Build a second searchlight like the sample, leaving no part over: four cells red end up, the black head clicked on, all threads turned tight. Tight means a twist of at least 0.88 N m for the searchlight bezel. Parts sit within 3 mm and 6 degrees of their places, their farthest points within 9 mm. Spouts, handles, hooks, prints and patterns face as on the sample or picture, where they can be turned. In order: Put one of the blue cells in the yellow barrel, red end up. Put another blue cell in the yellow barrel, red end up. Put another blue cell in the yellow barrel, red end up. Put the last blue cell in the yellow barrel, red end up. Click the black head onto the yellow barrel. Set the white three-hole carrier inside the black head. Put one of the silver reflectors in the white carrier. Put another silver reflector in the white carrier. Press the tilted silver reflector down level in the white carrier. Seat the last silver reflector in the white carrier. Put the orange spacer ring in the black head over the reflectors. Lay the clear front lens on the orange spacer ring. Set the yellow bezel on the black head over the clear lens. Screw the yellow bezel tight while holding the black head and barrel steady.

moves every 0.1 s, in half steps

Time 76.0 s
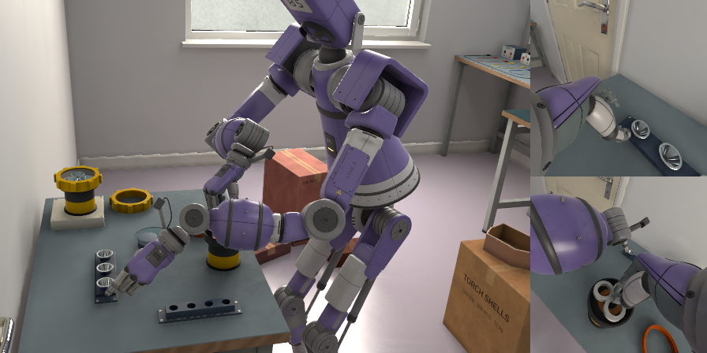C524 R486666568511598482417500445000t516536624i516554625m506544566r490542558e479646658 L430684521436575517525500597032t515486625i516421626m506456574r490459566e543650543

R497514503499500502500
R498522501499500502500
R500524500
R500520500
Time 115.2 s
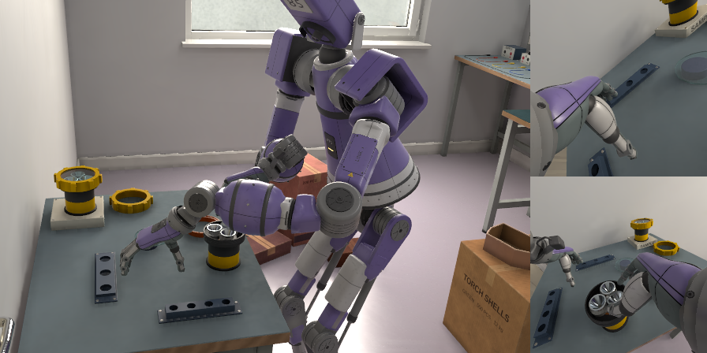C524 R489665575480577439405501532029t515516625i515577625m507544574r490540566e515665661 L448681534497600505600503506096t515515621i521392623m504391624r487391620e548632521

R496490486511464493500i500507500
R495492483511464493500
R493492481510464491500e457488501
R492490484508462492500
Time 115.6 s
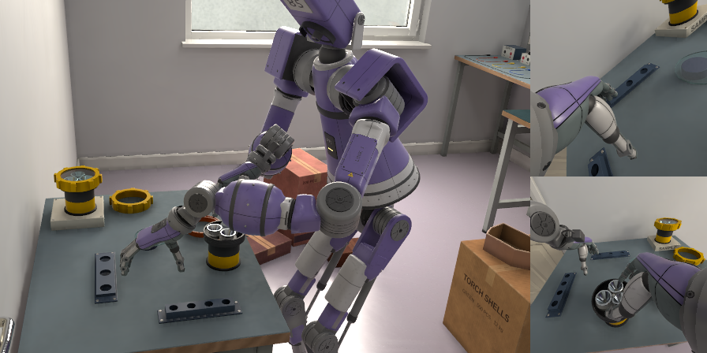C524 R489663571500582443400505506040t515509625i515584625m507544574r490540566e508663661 L448681534497600505600503506096t515515621i521392623m504391624r487391620e548632521

R493490489508462492500
R495490495511462493500
R496492501511462493500
R497492505510462491500
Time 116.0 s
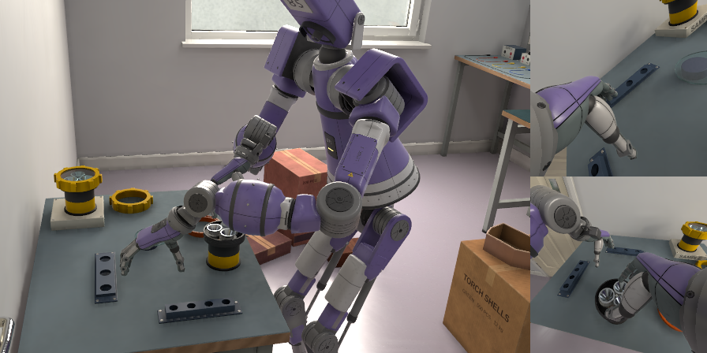C524 R489661570517585450402510482040t515509625i515584625m507544574r490540566e499660662 L448681534497600505600503506096t515515621i521392623m504391624r487391620e548632521

R501492510508464492500e460480512
R504492515510464491500
R509492518510462491500
R512492522511462493500
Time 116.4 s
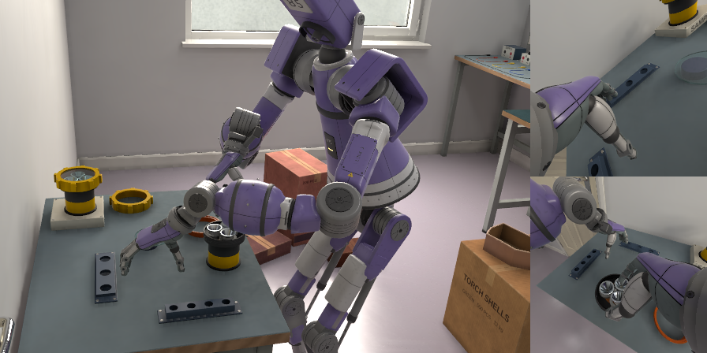C524 R490660573534587463411517458040t515509625i515584625m507544574r490540566e492656665 L448681535497600505600503506096t515515621i521392623m504391624r487391620e548632521

R514492523509464494500
R517492525510464491500
R516492521510464491500
R512494515509468494500
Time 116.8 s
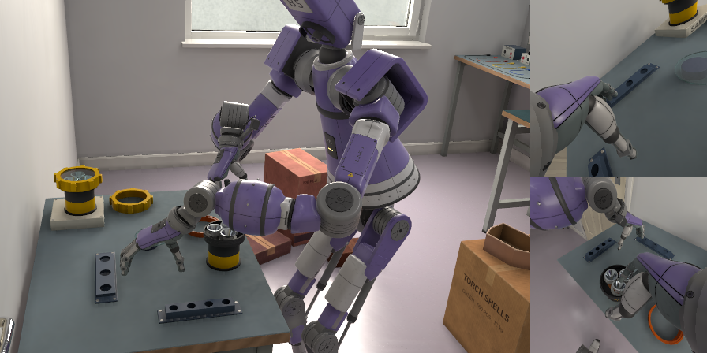C524 R494658579548586483429527435040t515509625i515584625m507544574r490540566e487652666 L448681535497600505600503506096t515515621i521392623m504391624r487391620e548632521

R509496510507476494500
R505496505505484497500
R504498501501490498500
hold
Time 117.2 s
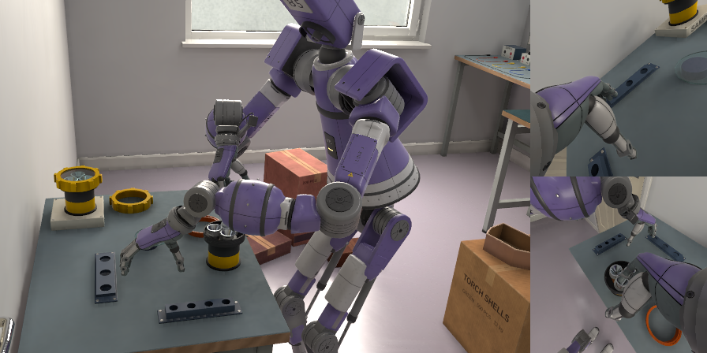C524 R495657581551586493438531427040t515509625i515584625m507544574r490540566e484651666 L448681534497600505600503506096t515515621i521392623m504391624r487391620e548632521

hold
hold
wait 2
R500508500
R501518502
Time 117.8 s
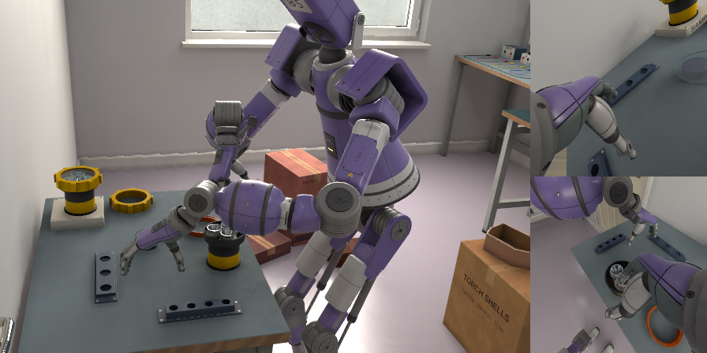C524 R496658581552585493439531427040t515509625i515584625m507544574r490540566e485651666 L448681534497600505600503506096t515515621i521392623m504391624r487391620e548632521

R501524502
R501522502
R502516501
R502512501
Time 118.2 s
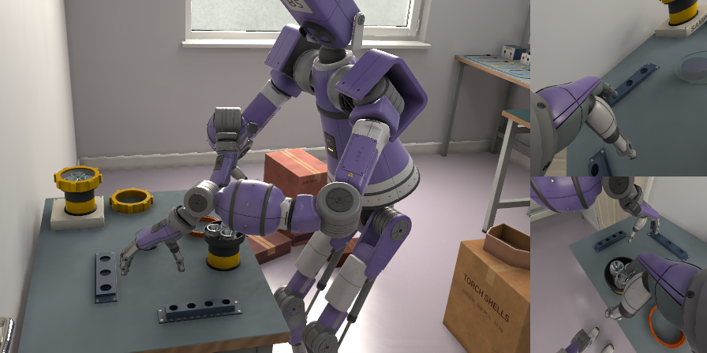C524 R496662582552585493439531427040t515509625i515584625m507544574r490540566e486652668 L448681534497600505600503506096t515515621i521392623m504391624r487391620e548632521

R502510501
R501508502
R501510504
R503512503502500499500
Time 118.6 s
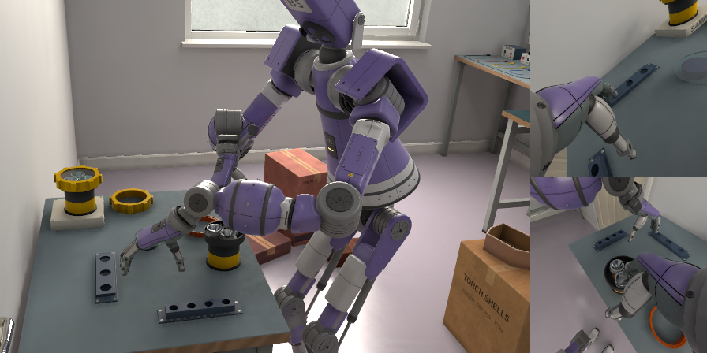C524 R496663582552585492439530427038t515509625i516581625m507544574r490540566e487653669 L448681535497600505600503506096t515515621i521392623m504391624r487391620e548632521

R502512501i499504500
R502504499
hold
hold
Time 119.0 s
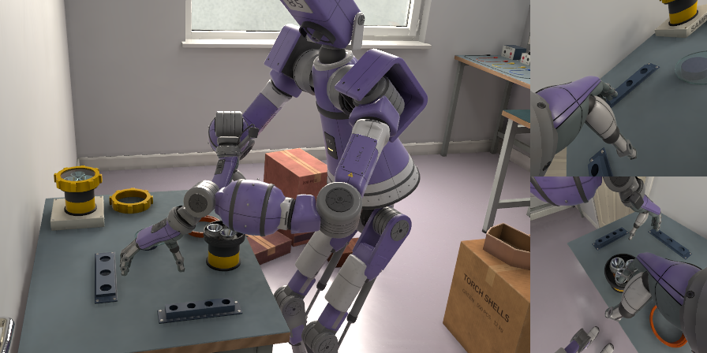C524 R497665582552585493439531427040t515509625i515585625m507544574r490540566e488653670 L448681535497600505600503506096t515515621i521392623m504391624r487391620e548632521

R500494500
R500486500
R500470500
R500458500i500499500
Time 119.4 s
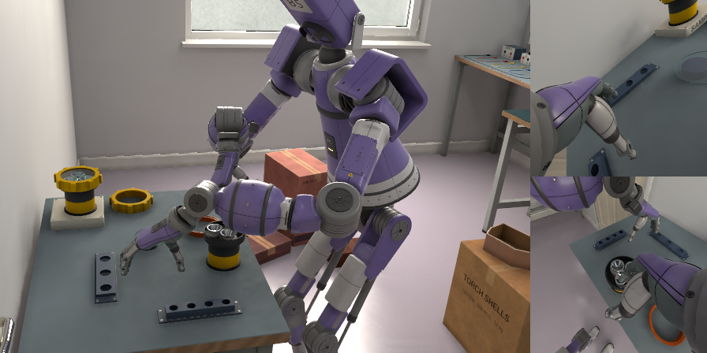C524 R497661582552585493439531427041t515509625i515585625m507544574r490540566e487652669 L448681534497600505600503506096t515515621i521392623m504391624r487391620e548632521

R500458500
R500468500
R500484500
R500494500
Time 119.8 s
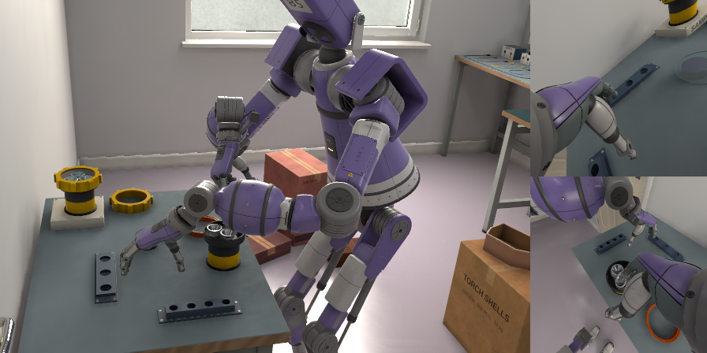C524 R497655582552585493439531427040t515509625i515584625m507544574r490540566e484650665 L448681534497600505600503506096t515515621i521392623m504391624r487391620e548632521

hold
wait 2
R499500498500496500500t500504500i500494500
R498502499498492501500t500509500i500489500
R497502497496482501500t500510500i500488500
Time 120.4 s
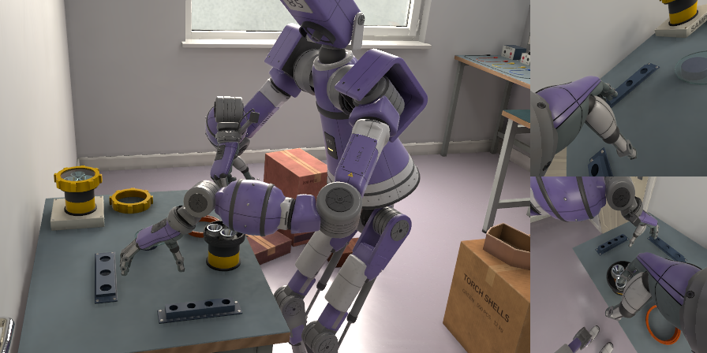C524 R497655582552585494441530425035t515512625i515579625m507544574r490540566e484650665 L448681534497600505600503506096t515515621i521392623m504391624r487391620e548632521

R495504495497474503500t500510500i500488500
R494504491497468503500t499509500i500488500
R494504491497464503500t499510500i500489500
R494502491495462503500t500511500i500495500
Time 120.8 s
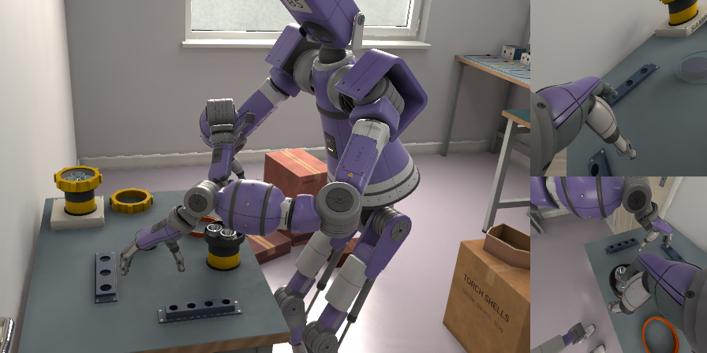C524 R495656581550586503459527413016t515524625i515564626m507544574r490540566e481648664 L448681534497600505600503506096t515515621i521392623m504391624r487391620e548632521

R494504493495462503500t500502499i500498499
R494504491495462503500t501504499i501494499m500500498r500500498
R494504491495462503500t500504499i500498500m499500500r500500501
R494504491495462503500i500498500r500501500
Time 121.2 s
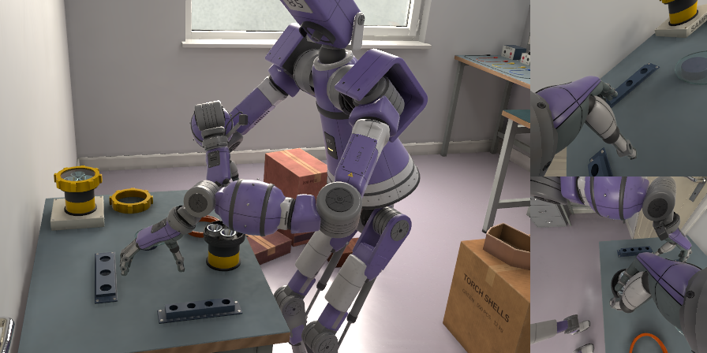C524 R494657580546588514484523404007t515530624i516559625m507544573r490540565e478645662 L448681534497600505600503506096t515515621i521392623m504391624r487391620e548632521

R494504493495462503500t500504499i500499499m500500498r500501498
R496504493495462503500t500501500i500501500m500500501r500500501
R496504493495462503500t500501500i500498500m500500499r500499500
R496504491495462503500t500501500i500498500m500500499r500500499
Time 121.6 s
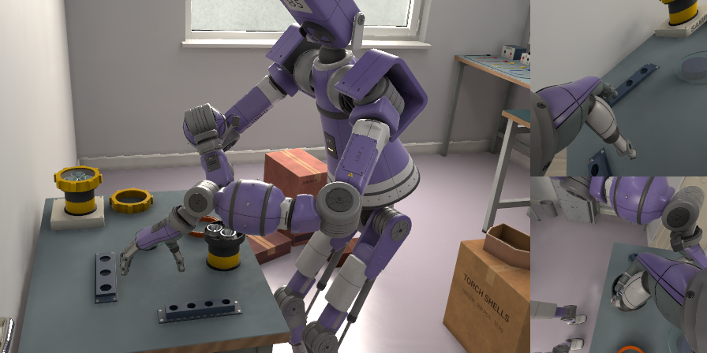C524 R493658578539590522511519403003t515533624i516559625m506544573r490540566e476642657 L448681535497600505600503506096t515515621i521392623m504391624r487391620e548632521

R494504491497462503500m500500497r500500497
R494504493497462503500t500499501i500503501m500500502r500500501
R496502493495462503500m500500502e484474479
R496502493495462503500e477468483
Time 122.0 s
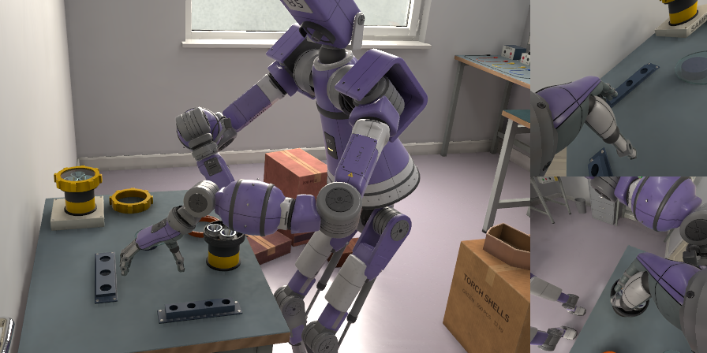C524 R491659577529591529537517409004t515533624i516559625m506544574r490540565e474638652 L448681534497600505600503506096t515515621i521392623m504391624r487391620e548632521

R494504493495462503500m500500501e475462482
R494506493495462503500e478464481
R496502493495462503500e480462478
R496504493494462502500e483464475
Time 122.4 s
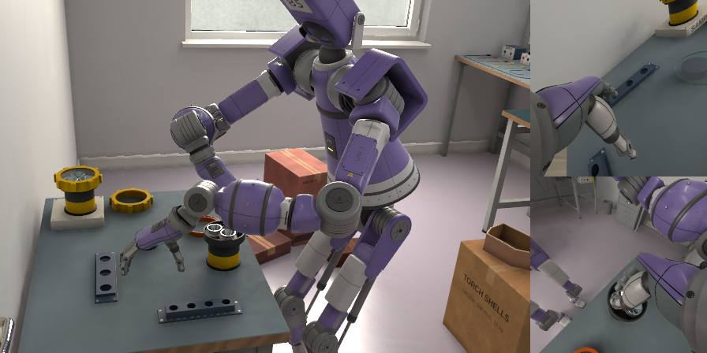C524 R490659576518593532561515422005t515532625i516561626m506544574r490540566e469630648 L448681534497600505600503506096t515515621i521392623m504391624r487391620e548632521

R494504493495462503500e491472473
R495504495495462503500e497476472
R497504495497462503500e493470473
R497504495497462503500
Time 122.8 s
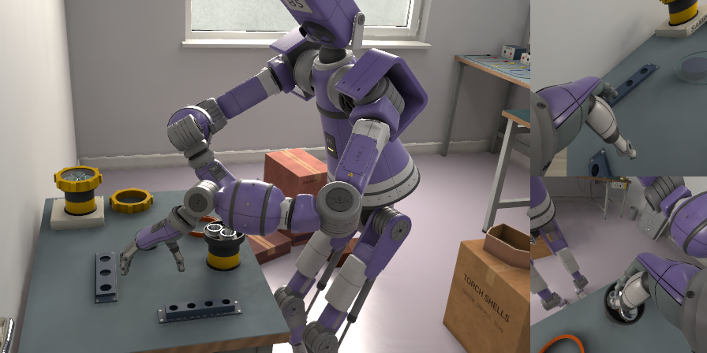C524 R488660575507594533580514442005t515532625i516561626m506544574r490540566e467624642 L448681534497600505600503506096t515515621i521392623m504391624r487391620e548632521

R497504495495464503500
R497502495495466503500
R497502495497470503500e499478480
R497502497499478502500
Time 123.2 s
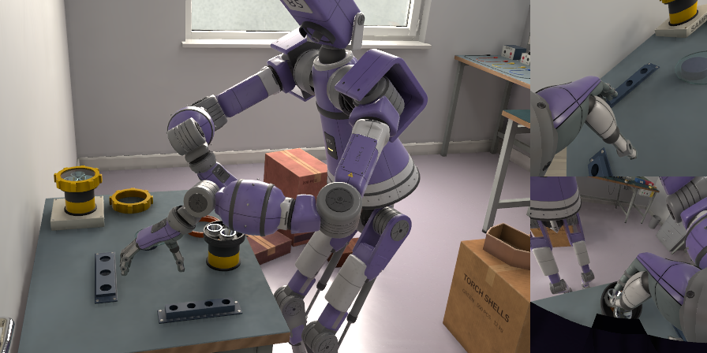C524 R487661573498595530592514463005t515532625i516561626m506544574r490540566e468621637 L448681534497600505600503506096t515515621i521392623m504391624r487391620e548632521

R498500499498488501500e494480493
R500500500498494501500
R498500501
L500502500
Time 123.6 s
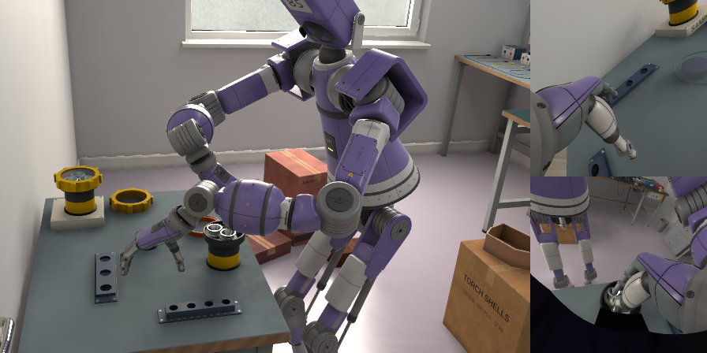C524 R487661573495596529594515468005t515532625i516561626m506544574r490540566e467618636 L448681534497600505600503506096t515515621i521392623m504391624r487391620e548632521

hold
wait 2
R500502500
R500506500
R500512500
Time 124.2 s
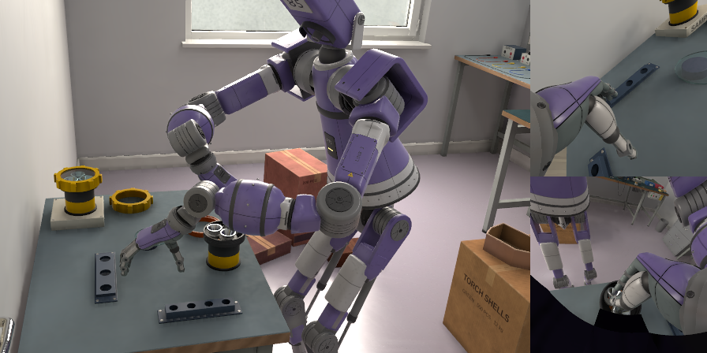C524 R487662573495596529594514468005t515532625i516561626m506544574r490540566e467618636 L448681534497600505600503506096t515515621i521392623m504391624r487391620e548632521

R501516502
R501518502
R501520502
R500520500
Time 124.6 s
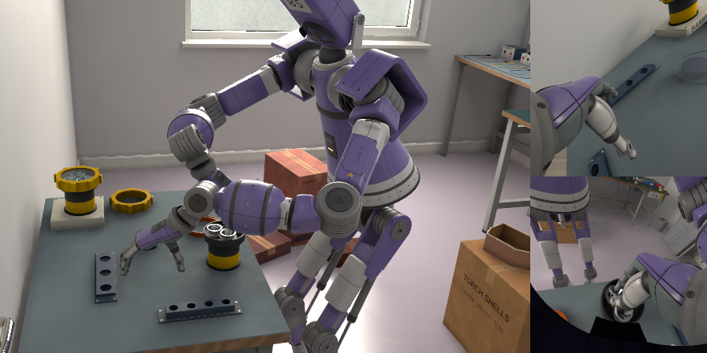C524 R487665573495596529594514468005t515532625i516561626m506544574r490540566e468620636 L448681534497600505600503506096t515515621i521392623m504391624r487391620e548632521

R500518500
R500512500
R498512501t500504500i500496500
Rt500506500i500494500
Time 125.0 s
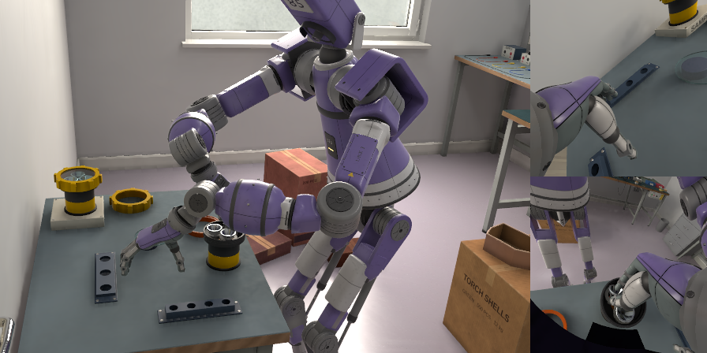C524 R487667573495596529594514468005t515533625i516561626m506544574r490540566e468621636 L448681534497600505600503506096t515515621i521392623m504391624r487391620e548632521

Rt500506500i500498500
Rt500502499i500496499
Rt500506498i501492497m500500499r500500499
Rt500508497i501489496m500500497r500500497
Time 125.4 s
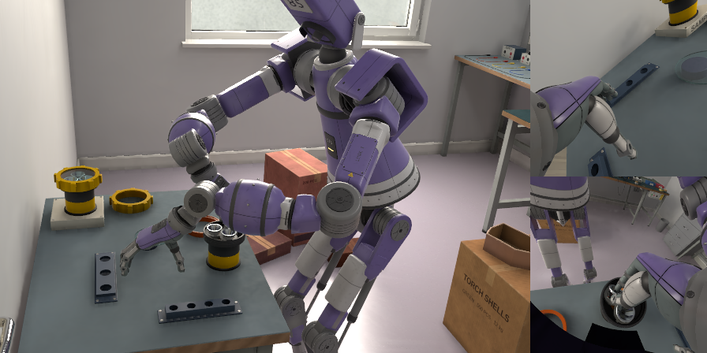C524 R487668573496596529594514468002t515536625i515560626m506544574r490540566e468621636 L448681534497600505600503506096t515515621i521392623m504391624r487391620e548632521

Ri502489497
Rm500500497r500500497
R495504503m500500497r500500497
Rm500500497
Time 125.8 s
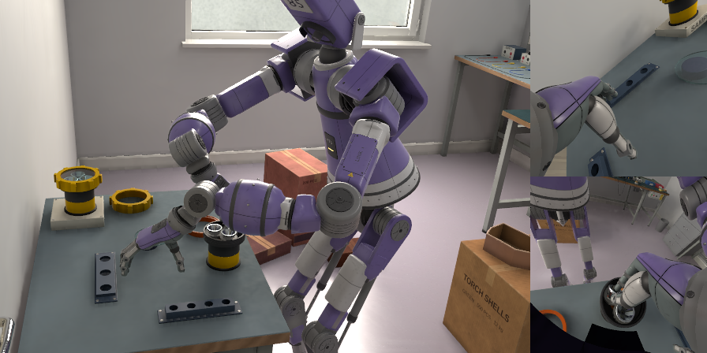C524 R487668573496596528594514468000t515536624i516560626m506544570r490540562e468621636 L448681534497600505600503506096t515515621i521392623m504391624r487391620e548632521

R495502505m500500497r500500497
R496496507
R496490507502500499500t501506498m500500497r500501498
R495486505499500496500
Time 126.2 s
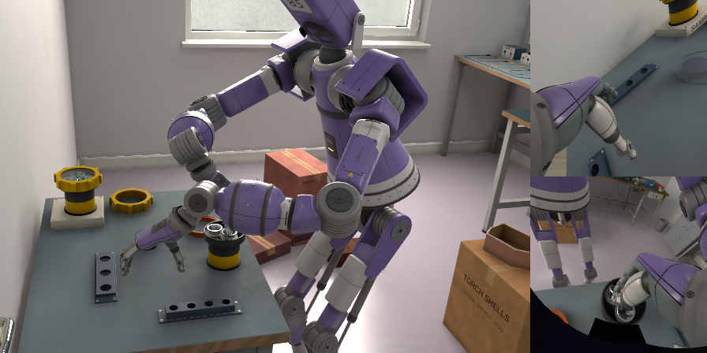C524 R487666574496596529594513468000t515540623i517554625m506544567r490541559e468621637 L448681534497600505600503506096t515515621i521392623m504391624r487391620e548632521

R497486503496500491500t501505499
R497490503493500481500t500504499i500496499m500500499r500501499
R494494502491500473500t500505498i500496498m500501498
R492500502488500470500t500500501i500499501m500500508r500499508
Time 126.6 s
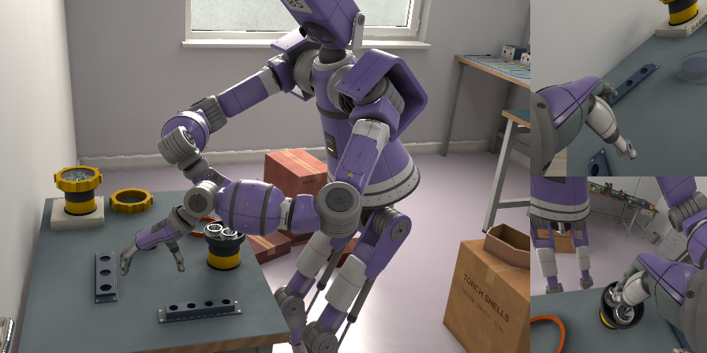C524 R487664574510597523595498468000t515541623i517552624m506545565r490542558e468622639 L448681534497600505600503506096t515515621i521392623m504391624r487391620e548632521

R496502501491500480500t500501501i500499501m500499509
Ri500498501r500499507
Rt500501500i500498500
R500500500t501505498i501493498m500500499r500500499
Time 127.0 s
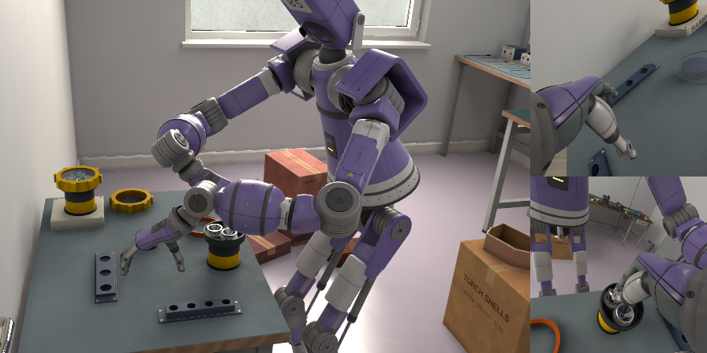C524 R486665574517596520594491468000t515540625i516553626m506543574r490540566e468624640 L448681534497600505600503506096t515515621i521392623m504391624r487391620e548632521

R499502502t501510497i502489496m500500497r500500497
R497504503t501509497i502491497
R497506503t501505499i501495499m500500497r500500497
R499508502i501496499m500500497r500500497
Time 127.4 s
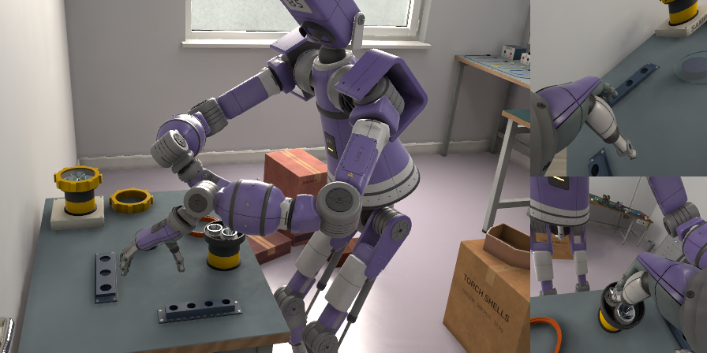C524 R486665574516596520594491468000t515541624i517551626m506543571r490540563e468624640 L448681534497600505600503506096t515515621i521392623m504391624r487391620e548632521

R500508500t500504499m500500497
R500508500r500501498
R498506501t500505498
R498504501
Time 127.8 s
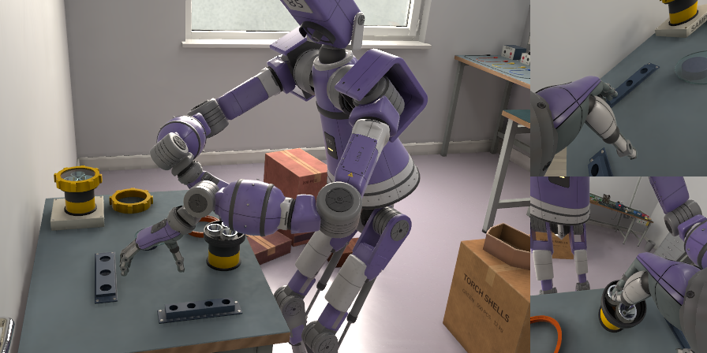C524 R486667575516597520594491468000t515540624i517551626m506543568r490541560e468625640 L448681534497600505600503506096t515515621i521392623m504391624r487391620e548632521

R498504501
R499504502
R497504503i500497499
R496504501
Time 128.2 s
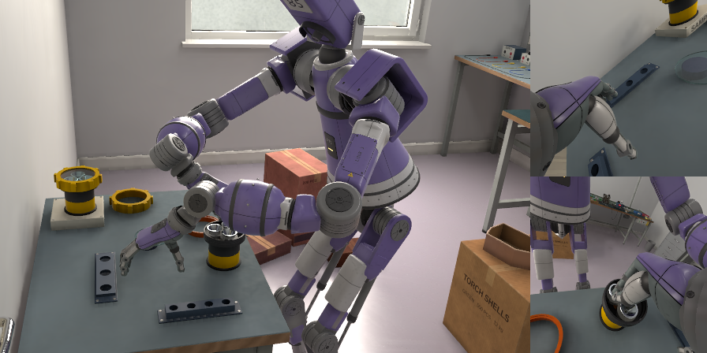C524 R485668575516597520594491468000t515540624i517551626m506543568r490541560e468625640 L448681534497600505600503506096t515515621i521392623m504391624r487391620e548632521

R498504501
Rt501504499
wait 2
Rt500503498i500499499
Rt500494500i500508502m500500502r500500502
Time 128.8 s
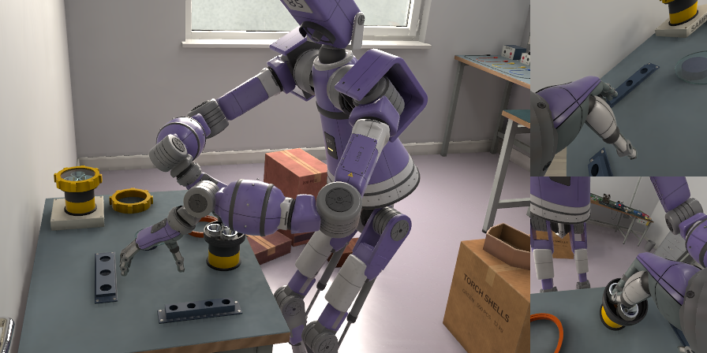C524 R485668575516596520594491468000t515539624i517551625m506543568r490541560e469625640 L448681534497600505600503506096t515515621i521392623m504391624r487391620e548632521

Rt500481500i498525502m500500504r500499504
Rt500475500i498529501m500500506r500499505
Ri498525499r500499504
Ri499511498
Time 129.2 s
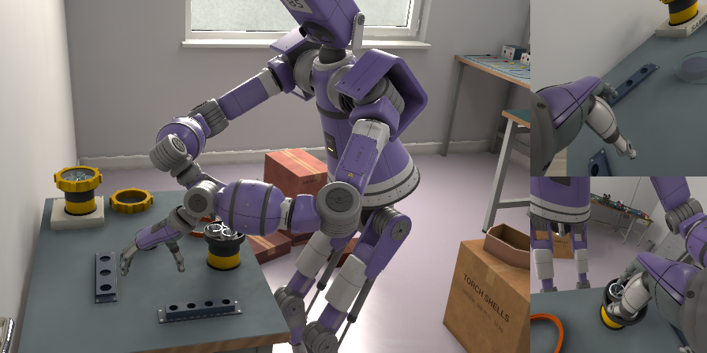C524 R485668575516596520594491468031t515516624i515579627m506543574r490540565e469625640 L448681534497600505600503506096t515515621i521392623m504391624r487391620e548632521

Rt500497500
hold
R500498500i500499500
R500496500
R500496500t500501500
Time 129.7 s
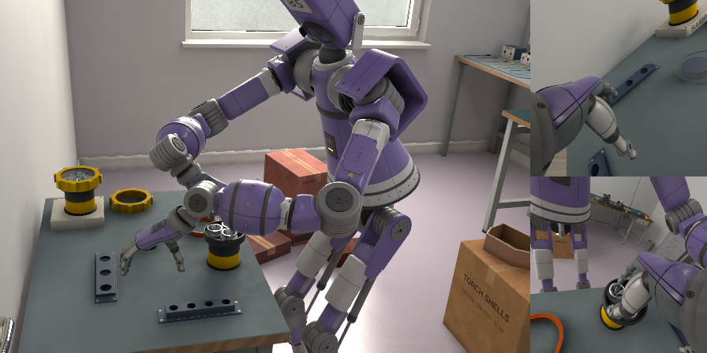C524 R485668575516596520594491468032t515514624i515580626m506543574r490540566e468625640 L448681534497600505600503506096t515515621i521392623m504391624r487391620e548632521

R500496500
R500494500i500499500
R502496499501502502500
R503498497
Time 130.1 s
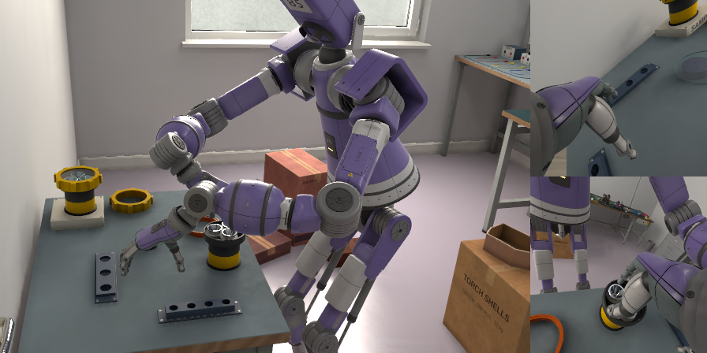C524 R485667575516597520594491467031t515515624i515579626m506543574r490540566e468625641 L448681534497600505600503506096t515515621i521392623m504391624r487391620e548632521

R505500497502502501500
R507500496503504503500
R508500498
R506500498501502504500
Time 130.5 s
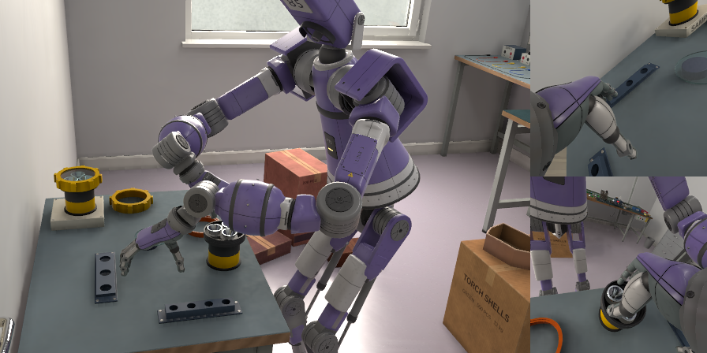C524 R486667574515597521594494465031t515515624i515578626m506543574r490540566e468625640 L448681534497600505600503506096t515515621i521392623m504391624r487391620e548632521

R506500498501504504500
R505500497501504504500
R505500497503504503500
R505500497503502503500
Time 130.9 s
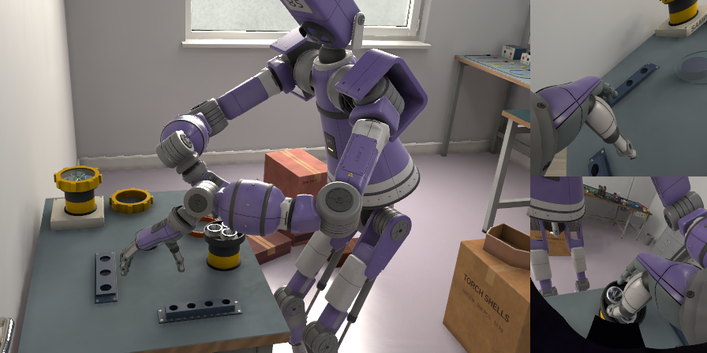C524 R487667574512597522593497463031t515515624i515578626m506543574r490540566e468625641 L448681534497600505600503506096t515515621i521392623m504391624r487391620e548632521

R505500497501502504500
R506502498501502504500
R504504499
R504508499502502501500
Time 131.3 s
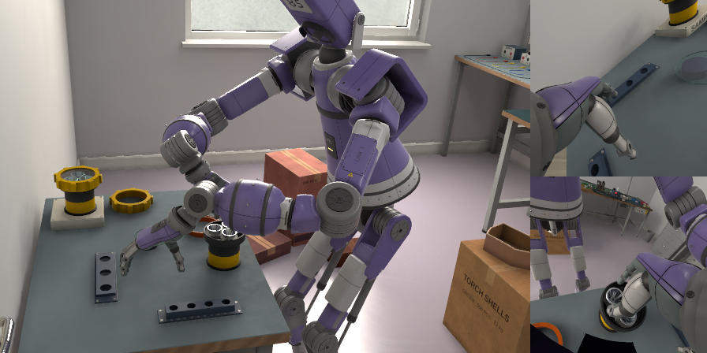C524 R488667574510597523592499462031t515515624i515578626m506543574r490540566e468625640 L448681534497600505600503506096t515515621i521392623m504391624r487391620e548632521

R501510498
R502512499500502500500
R500510500
R500510500
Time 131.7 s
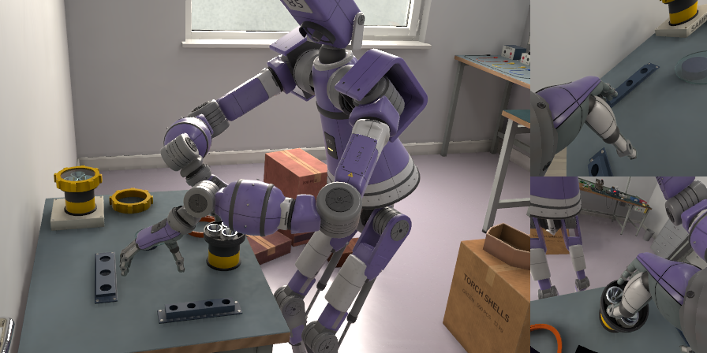C524 R489669573510597524592500460031t515515624i515578626m506543574r490540566e469626640 L448681534497600505600503506096t515515621i521392623m504391624r487391620e548632521

hold
R500504500
Rt500501500i500498500
Rt500505500i500494500
hold
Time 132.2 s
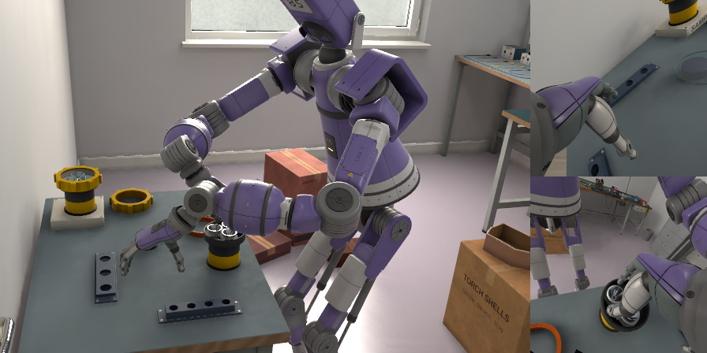C524 R489670573510597524592500460030t515515624i515578626m506543574r490540566e469626640 L448681534497600505600503506096t515515621i521392623m504391624r487391620e548632521

Rt500505500i500493499
Rt500504500i500493500
Rt500504500i500494500
Rt500501500i500498500
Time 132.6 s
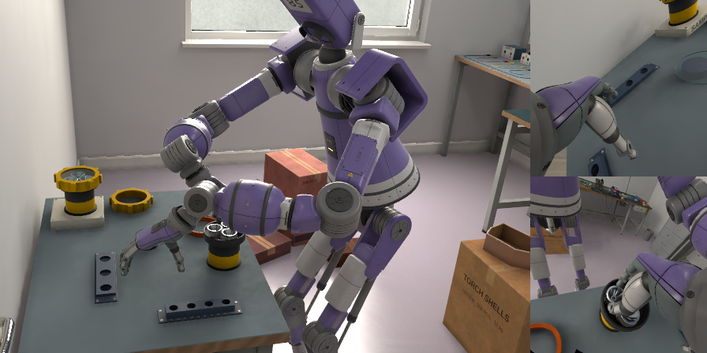C524 R489670573510597524592500460022t515520625i515570626m506543574r490540566e469626640 L448681534497600505600503506096t515515621i521392623m504391624r487391620e548632521

Rt501504499i501496498m500500498r500500498
Rm500500497r500500497
Rt500508499i500494499
Rt500507499m500500497r500500497
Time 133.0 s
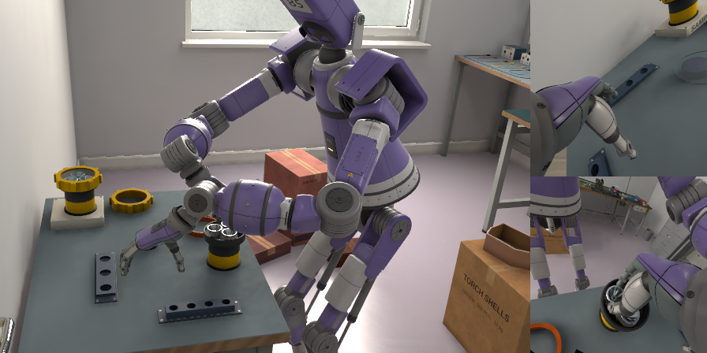C524 R489670573510597524592500460022t515520624i515570625m507543572r490540563e469626640 L448681534497600505600503506096t515515621i521392623m504391624r487391620e548632521

Rm500500497r500501498
Ri501493499
hold
hold
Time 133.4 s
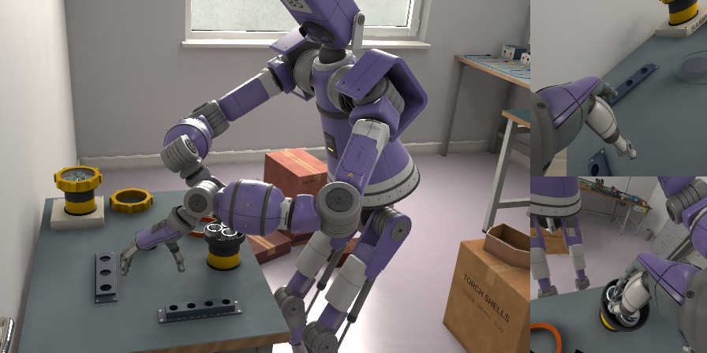C524 R489670573510597524592500460021t515521624i515570626m507543569r490541561e469626640 L448681534497600505600503506096t515515621i521392623m504391624r487391620e548632521

hold
R502500499500502500500
R502502499500504500500
R501502498500508500500
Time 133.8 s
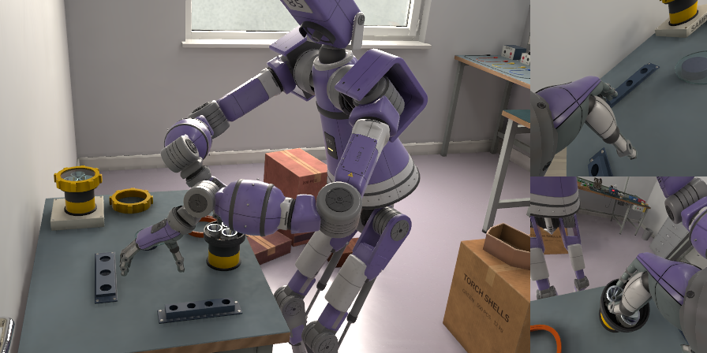C524 R489670573511597523591500459021t515521624i515570626m507543569r490541561e469627641 L448681534497600505600503506096t515515621i521392623m504391624r487391620e548632521

R501500498500510500500
R501500498500510500500
R503500497500510500500
R503500497500510500500
